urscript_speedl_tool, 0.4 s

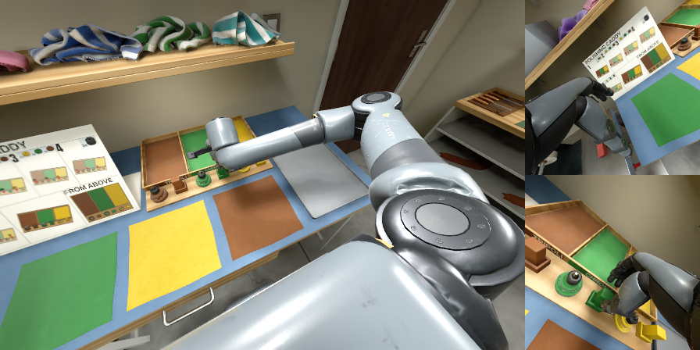R -164 477 442, -1 100 0, -44 0 90, 36, tips 17 20 124, 26 73 125, 6 73 125, -13 41 66. L -627 286 -79, 0 100 1, 43 1 -90, 96, tips 17 13 122, 29 -106 123, 6 -107 125, -18 -107 121. Base. Head -26 52. Camera 1391, 0 78 62, 100 0 0

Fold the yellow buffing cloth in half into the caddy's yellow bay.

speedl(in_tool([0.001, 0.000, -0.048, 0.00, 0.00, 0.00]), a=5) # right
rq_move(128) # right
set_thumb([0.000, -0.006, 0.000]) # right
set_index([0.003, 0.005, 0.000]) # right
set_middle([0.000, 0.007, -0.001]) # right
set_ring([0.000, 0.000, 0.000]) # right
speedl(in_tool([0.000, 0.000, 0.000, 0.00, 0.00, 0.00]), a=5) # left
rq_move(0) # left
set_thumb([0.000, 0.000, 0.000]) # left
set_index([0.000, 0.000, 0.000]) # left
set_middle([0.000, 0.000, 0.000]) # left
set_ring([0.000, 0.000, 0.000]) # left
set_base([0.000, 0.000, 0.000])
set_head([0.00, 0.00])
